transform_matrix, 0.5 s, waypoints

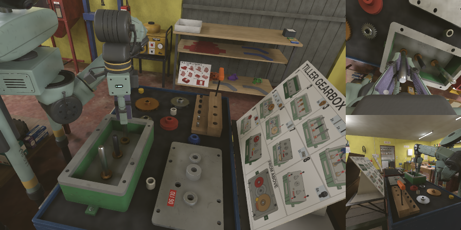R 470 -157 122, 0 0 -100, 10 -100 0, 13. Base. Camera 558 -651 480, 9 81 -58, 100 -7 6
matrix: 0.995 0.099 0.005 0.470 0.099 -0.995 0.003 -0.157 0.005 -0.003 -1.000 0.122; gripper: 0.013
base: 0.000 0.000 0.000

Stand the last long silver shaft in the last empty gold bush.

matrix: 0.995 0.099 0.002 0.467 0.099 -0.995 0.002 -0.159 0.002 -0.001 -1.000 0.116; gripper: 0.000
